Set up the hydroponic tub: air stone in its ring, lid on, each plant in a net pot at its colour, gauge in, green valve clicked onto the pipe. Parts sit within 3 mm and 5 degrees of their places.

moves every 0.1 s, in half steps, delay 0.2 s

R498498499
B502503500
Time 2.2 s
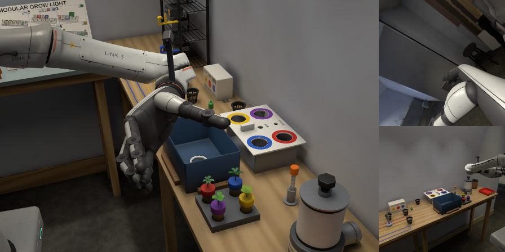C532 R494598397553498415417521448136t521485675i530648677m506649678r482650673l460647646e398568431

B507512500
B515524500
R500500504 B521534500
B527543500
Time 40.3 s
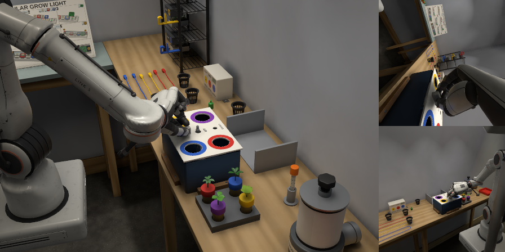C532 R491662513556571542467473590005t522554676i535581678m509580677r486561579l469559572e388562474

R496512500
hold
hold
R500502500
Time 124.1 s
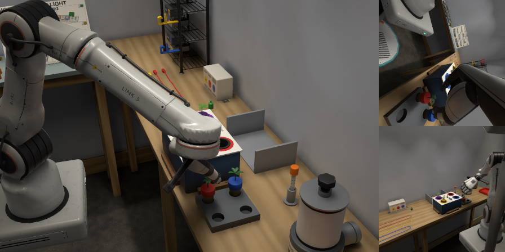C532 R507668469544584532442499582031t521530677i522603679m509562605r486557594l470555584e416568461

hold
R498518499
R499534497
R501542498
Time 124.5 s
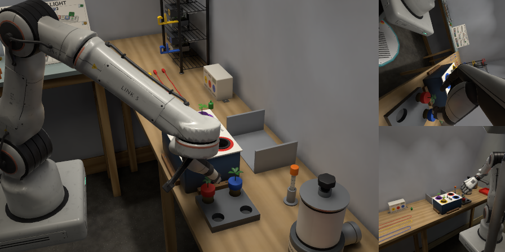C532 R507670468544584531443500582031t521530677i522603679m509562605r486557594l470555584e416568461

R498544499
R497540501
R498530499
R498516499
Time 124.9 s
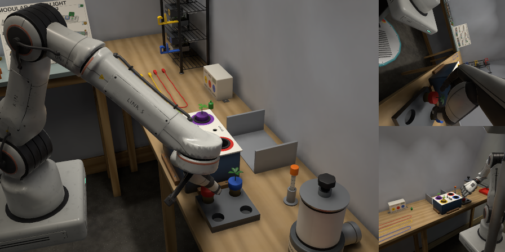C532 R507678468544584532442500582031t521530677i522603679m509562605r486557594l470555584e420569460

hold
hold
hold
hold
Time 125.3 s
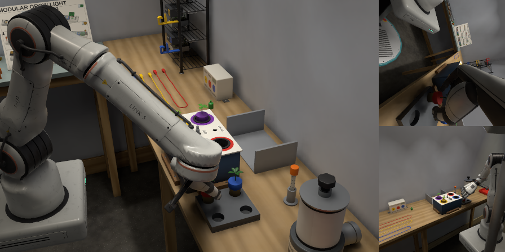C532 R507681468545584532442500582031t521530677i522603679m509562605r486557594l470555584e421570459

Rt500506500i499493500
hold
Rt500506500i500493500
Rt500505500i500492500
Rt500504500i500492500
Rt500505500i500496499
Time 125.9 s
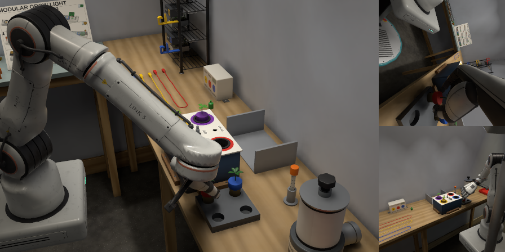C532 R507681468544584531443500582022t521536677i521597679m509562605r486557594l470555584e421570459

Rt501504499i501495498
Rt501508498i501492497m500500496r500501496l500501497
R499490502i501491498r500500496l501501496
R500474500t501509498m500500495r500500496
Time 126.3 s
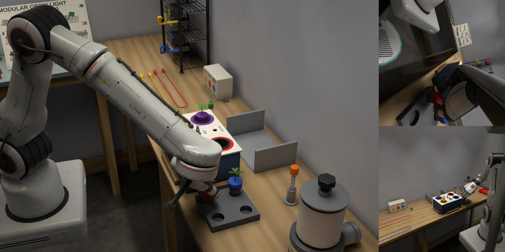C532 R507681468544584531443500582019t521537677i521593678m509562605r486557594l470555584e421570459

R499456502m500500495r500500496l501501496
R500442504r500500496
R503428515500506500500m500500496r500501496l500501497
R505416528500516500500t500508498m500500496r499501496l500501497
